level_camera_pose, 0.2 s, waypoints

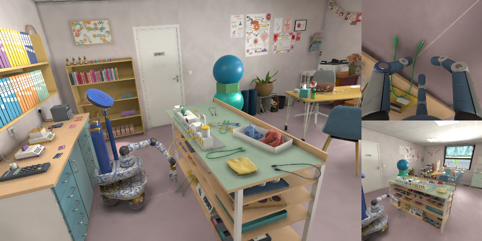R -197 1480 1899, 0 100 0, -53 0 85, 45, tips 0 -30 147, 26 15 146, -26 15 146. Base. Camera 1660, -3 36 93, 100 8 0
R451870725500600500447500585045t500500500i500500500m500500500 B500500500

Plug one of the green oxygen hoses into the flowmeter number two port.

R451873725500600500447500585045i499500500
